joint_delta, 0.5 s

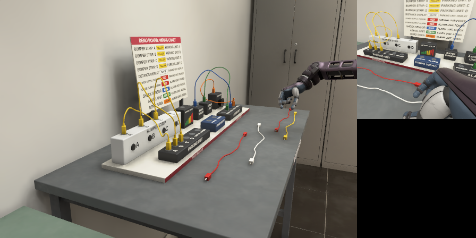R joints 106 130 -107 74 131 -66 -25, 168 -587 132, 29 55 -79, 87 -49 -2, 16, tips 13 19 105, 13 59 105, 5 36 62, -9 33 55, -18 33 50. Torso joints 672. Base. Camera 677 549 396, -6 -96 -26, -100 7 -1

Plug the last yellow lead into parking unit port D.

R500499500499500500500499t500500500i500500500m500500500r500500500l500500500 B474500500
